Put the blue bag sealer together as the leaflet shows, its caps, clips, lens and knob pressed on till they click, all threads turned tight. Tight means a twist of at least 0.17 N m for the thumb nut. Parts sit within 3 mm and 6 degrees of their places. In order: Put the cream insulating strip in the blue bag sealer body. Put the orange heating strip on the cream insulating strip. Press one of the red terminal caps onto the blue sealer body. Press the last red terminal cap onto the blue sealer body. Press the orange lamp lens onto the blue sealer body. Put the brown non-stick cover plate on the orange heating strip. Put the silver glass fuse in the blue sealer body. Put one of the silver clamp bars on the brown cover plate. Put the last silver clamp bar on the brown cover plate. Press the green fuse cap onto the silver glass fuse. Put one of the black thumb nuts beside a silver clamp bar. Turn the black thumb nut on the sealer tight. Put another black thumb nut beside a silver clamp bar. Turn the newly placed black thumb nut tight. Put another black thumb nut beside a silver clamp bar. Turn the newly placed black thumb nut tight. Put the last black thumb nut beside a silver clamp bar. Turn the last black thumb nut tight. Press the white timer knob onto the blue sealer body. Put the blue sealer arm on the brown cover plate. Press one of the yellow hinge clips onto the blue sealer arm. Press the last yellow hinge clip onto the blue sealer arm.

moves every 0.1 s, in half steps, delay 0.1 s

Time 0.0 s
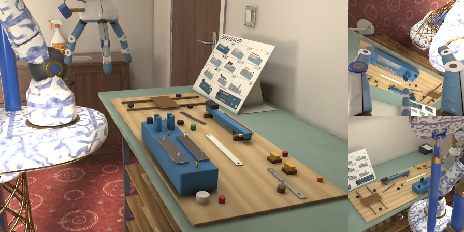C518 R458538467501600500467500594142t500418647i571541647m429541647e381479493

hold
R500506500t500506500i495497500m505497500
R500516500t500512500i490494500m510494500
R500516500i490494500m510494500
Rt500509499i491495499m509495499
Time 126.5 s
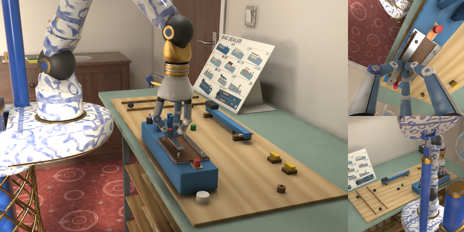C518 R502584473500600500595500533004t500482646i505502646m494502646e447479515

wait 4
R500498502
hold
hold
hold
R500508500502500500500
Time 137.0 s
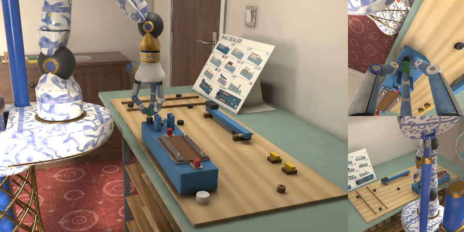C518 R483586524500600500595500532014t500484646i513507646m487507646e423469533

hold
R500500500
hold
Rt500512494i486491491m513492492
hold
R500500500t500514493i483489489m516490490
R500504500t500517491i480487486m520489487
R500510500t500518491i479487486m521488487
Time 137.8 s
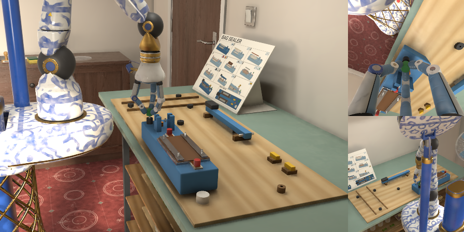C518 R483586524500600500595500532013t500484645i512507645m487506646e423469533

R500512500
R500512500
R500510500
R500510500
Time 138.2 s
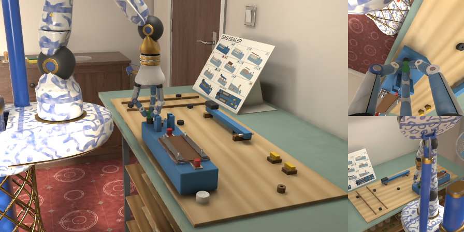C518 R483588524500600500595500532013t500485645i512507645m488506646e425470533

R500512500
R500514500
R500514500
Rt500516491i478488485m521489485
hold
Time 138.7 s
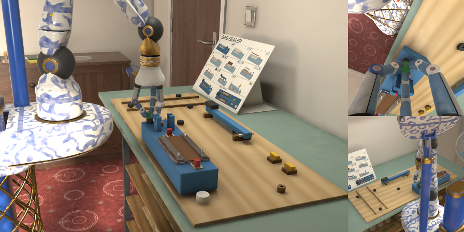C518 R483589524500600500595500532012t500485645i513507645m488505644e426470533

hold
hold
R498514500
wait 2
R500508500
R500502500
R500500500
R498496500
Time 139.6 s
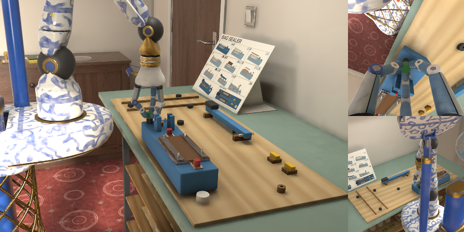C518 R483589524500600500595500532012t500485645i513507645m488506644e425470533

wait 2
R500500500t500512494i483490490m516491491
R500502500t500504498i494496497m506497497
Rt500499500i501500500m499500500
Rt500499500i501501500m499501500
Rt500498500i501501500m499501500
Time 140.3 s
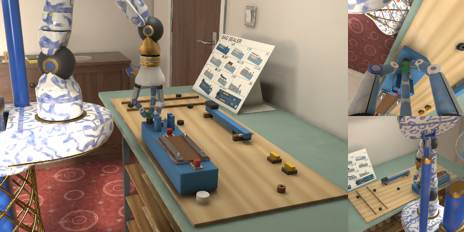C518 R483589524500600500595500532017t500483645i515508646m486507645e425470533

Ri501501500m499501500
hold
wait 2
R500482502t500496500i505503500m495503500
R503462506t500495501i506503501m494504501
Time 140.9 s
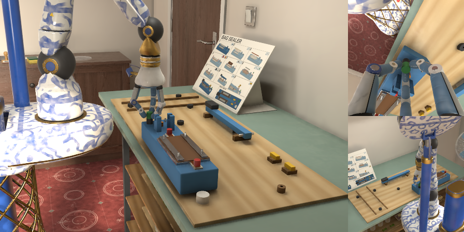C518 R483588524500600500595500532020t500481645i516509646m485508645e424470533

R516446526t500494501i506503501m494504501
R533448552m496503501
R551484578m498502501
R562524596i501501500
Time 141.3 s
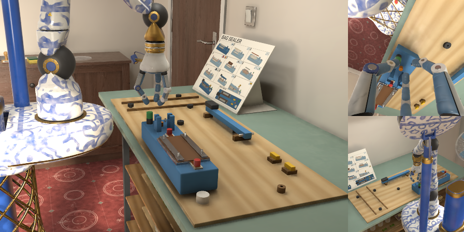C518 R489579534500600499595500532033t500475646i521512646m479512646e423469535

R565554602502498500500
R563564602
R556566595
R550564584
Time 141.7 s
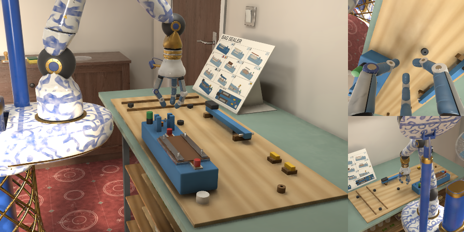C518 R502591554499600499594501533034t500475646i522512646m478512647e443475540

R537554560
R523540537
R510522517
hold
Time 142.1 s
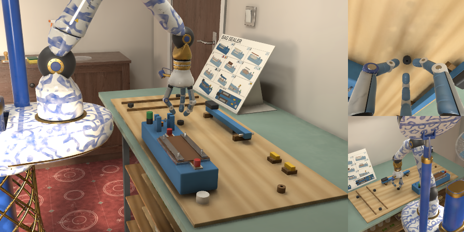C518 R508599563499600500594501533034t500475646i522512646m478512647e453480545

hold
hold
hold
R502510498
R502522498
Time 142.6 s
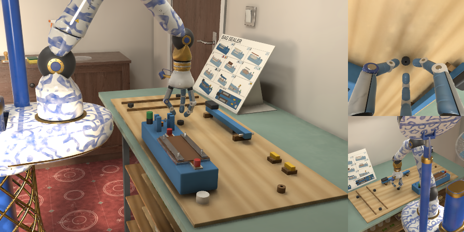C518 R508599563500600500594500533034t500475646i522512646m478512647e453480545

R502530500
R502530500t500502500i498499500m502499500
R500526500t500504500i496498500m504498500
R500518500
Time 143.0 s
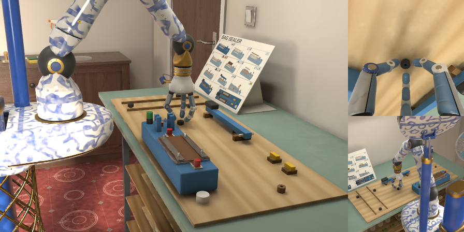C518 R508605563500600500594500533032t500476646i521512646m479512647e457483546

R498510500t500504500i496498500m504498500
Rt500504500i496498500m504497500
Rt500504500i496498500m504497500
Rt500504500i496498500m504497500
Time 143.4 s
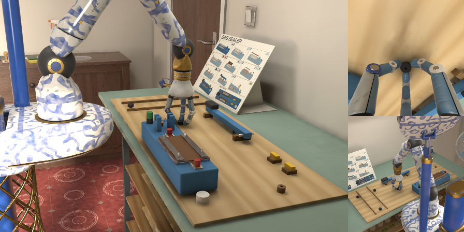C518 R508607563500600500594500533023t500481646i517510647m483510647e458483546

Rt500501500i498498499m503499499
Rt500506497i491495495m509495495
Rt500511494i486492491m515492491
Rt500513493i484491490m516491490
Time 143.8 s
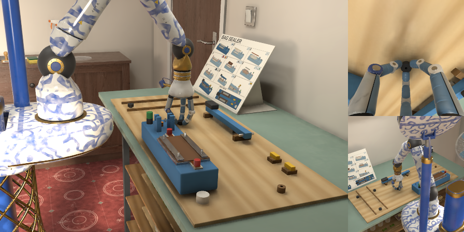C518 R508607563500600500594500533019t500482646i515509646m485508646e458483546

Rt500512494i485491491
Rt500511495m515492492
R500496500
R500482500
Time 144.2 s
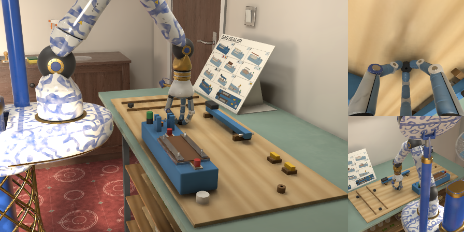C518 R508607563500600500594500533018t500483646i515509646m485508646e458483546

R500464498500498500500
R499438490500494500500
R497414478500486500500
R493402452500470500500
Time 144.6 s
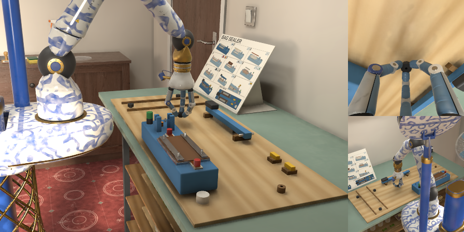C518 R508595561500600500593499538018t500483646i515509646m485508646e450478543

R487402423498452500500
R484420397498434502500
R481440379500422502500
R480462370500416502500
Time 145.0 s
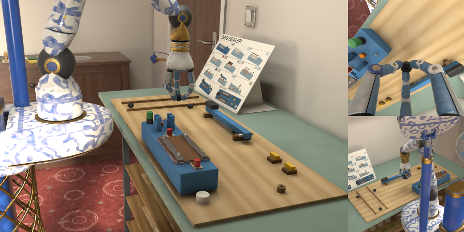C518 R505578542501600501568499573018t500483646i515509646m485508646e436472535

R479476364500412500500
R477488364498412502500
R477494362498410502500
R477502364498412500500i485491492m515493492
